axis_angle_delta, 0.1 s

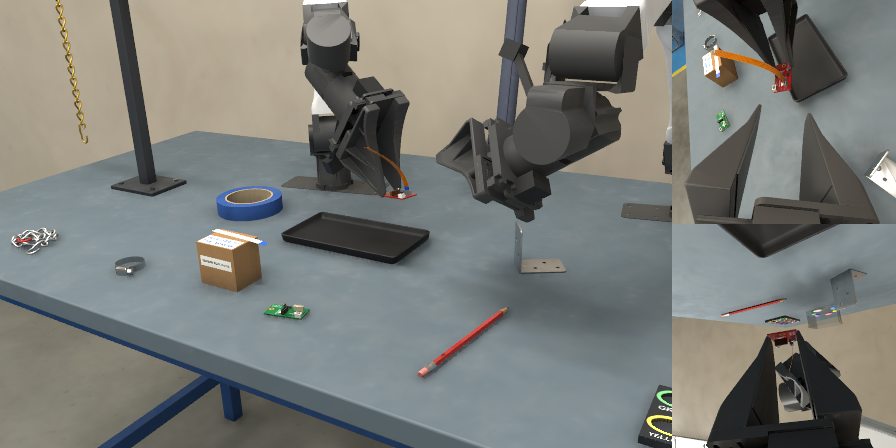R 347 -79 957, 36 72 -60, -89 45 0, 24. L 377 25 1006, -19 -81 -55, -69 51 -51, 42. Camera 1168 251 1243, -84 -42 -36, -43 90 -6

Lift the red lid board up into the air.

right gripper: 1.4
left position: 0.4 -0.9 -0.1; rotation: 0.36 0.90 0.26 11.6; gripper: 4.1
